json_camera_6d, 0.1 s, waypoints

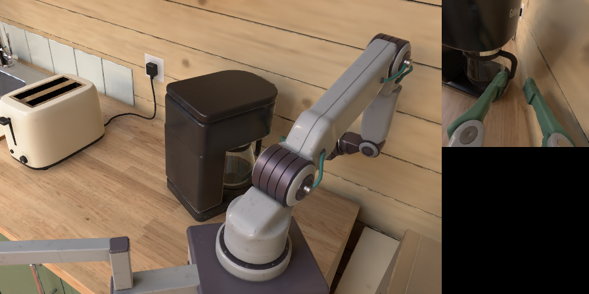R 184 -22 1012, -72 -7 69, 67 -33 66, 33. Camera 718, 6 -82 -57
{"arm": {"position": [0.184, -0.022, 1.012], "rotation": [-0.178, -0.942, -0.286, 0.671, -0.329, 0.664], "gripper": 0.033}}

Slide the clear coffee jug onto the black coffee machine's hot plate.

{"arm": {"position": [0.187, -0.024, 1.009], "rotation": [-0.177, -0.942, -0.287, 0.669, -0.329, 0.667], "gripper": 0.033}}
